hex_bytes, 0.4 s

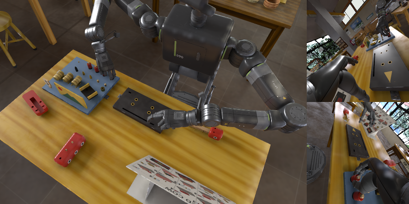R -215 868 745, -1 100 0, 42 1 -91, 14, tips 15 32 124, 24 61 126, 6 61 125, -10 40 59, -21 40 54. L 47 820 432, -43 90 5, 90 43 -10, 96, tips 15 12 123, 23 -106 124, 6 -106 125, -10 -40 66, -21 -39 60. Base. Camera 900, 1 83 55, 100 -1 0

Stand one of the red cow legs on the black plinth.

82F8B86857FA802729FFF80080F7FE7F87ED7F88037EF7FE80280B7DF7F98117E7800800800800800800000800800800800800800800800800800800800800800800800800800
